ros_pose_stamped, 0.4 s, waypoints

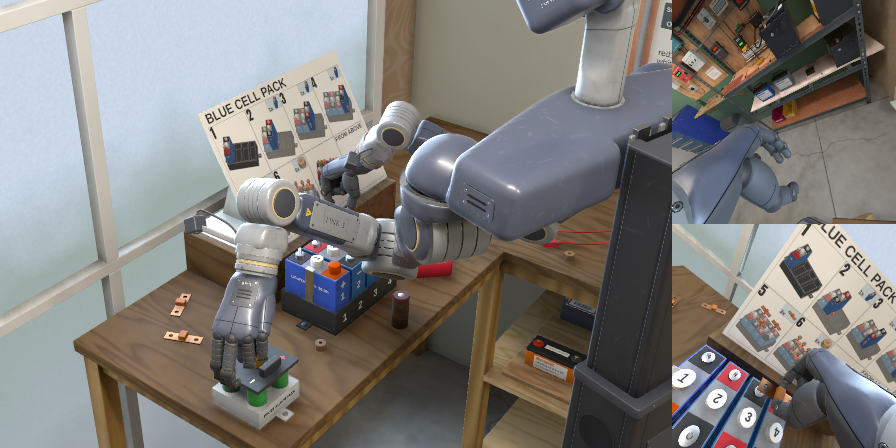R 573 15 167, 0 0 -100, 96 29 0, 6, tips 16 32 124, 16 62 125, 7 45 63, -10 43 56, -22 42 51. L 226 458 230, 0 0 -100, 62 -79 0, 34, tips 15 -22 124, 24 -71 125, 6 -72 125, -10 -40 66, -21 -39 60. Base. Camera -666 954 1085, 68 -51 -52, -60 -80 1
right_pose: {position: {x: 0.5728, y: 0.0147, z: 0.1672}, orientation: {x: 0.596, y: 0.803, z: 0.000, w: 0.000}}
right_gripper: {position: 0.0063}
right_thumb: {thumb_x: 0.0157, thumb_y: 0.0322, thumb_z: 0.1240}
right_index: {index_x: 0.0158, index_y: 0.0623, index_z: 0.1253}
right_middle: {middle_x: 0.0066, middle_y: 0.0447, middle_z: 0.0629}
right_ring: {ring_x: -0.0100, ring_y: 0.0430, ring_z: 0.0557}
right_little: {little_x: -0.0218, little_y: 0.0417, little_z: 0.0510}
left_pose: {position: {x: 0.2258, y: 0.4576, z: 0.2296}, orientation: {x: 0.945, y: 0.328, z: 0.001, w: 0.002}}
left_gripper: {position: 0.0343}
left_thumb: {thumb_x: 0.0151, thumb_y: -0.0220, thumb_z: 0.1238}
left_index: {index_x: 0.0237, index_y: -0.0711, index_z: 0.1255}
left_middle: {middle_x: 0.0064, middle_y: -0.0715, middle_z: 0.1251}
left_ring: {ring_x: -0.0097, ring_y: -0.0402, ring_z: 0.0661}
left_little: {little_x: -0.0211, little_y: -0.0395, little_z: 0.0595}
base: {forward: 0.0000, left: 0.0000, turn_left: 0.000}

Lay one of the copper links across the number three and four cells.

right_pose: {position: {x: 0.5732, y: 0.0131, z: 0.1665}, orientation: {x: 0.596, y: 0.803, z: 0.001, w: 0.001}}
right_gripper: {position: 0.0000}
right_thumb: {thumb_x: 0.0169, thumb_y: 0.0424, thumb_z: 0.1209}
right_index: {index_x: 0.0173, index_y: 0.0513, index_z: 0.1221}
right_middle: {middle_x: 0.0066, middle_y: 0.0448, middle_z: 0.0632}
right_ring: {ring_x: -0.0101, ring_y: 0.0433, ring_z: 0.0555}
right_little: {little_x: -0.0212, little_y: 0.0411, little_z: 0.0518}
left_pose: {position: {x: 0.2260, y: 0.4577, z: 0.2295}, orientation: {x: 0.945, y: 0.328, z: 0.001, w: 0.002}}
left_gripper: {position: 0.0341}
left_thumb: {thumb_x: 0.0150, thumb_y: -0.0216, thumb_z: 0.1239}
left_index: {index_x: 0.0237, index_y: -0.0710, index_z: 0.1255}
left_middle: {middle_x: 0.0060, middle_y: -0.0720, middle_z: 0.1259}
left_ring: {ring_x: -0.0098, ring_y: -0.0403, ring_z: 0.0657}
left_little: {little_x: -0.0217, little_y: -0.0395, little_z: 0.0590}
base: {forward: 0.0001, left: -0.0001, turn_left: 0.000}
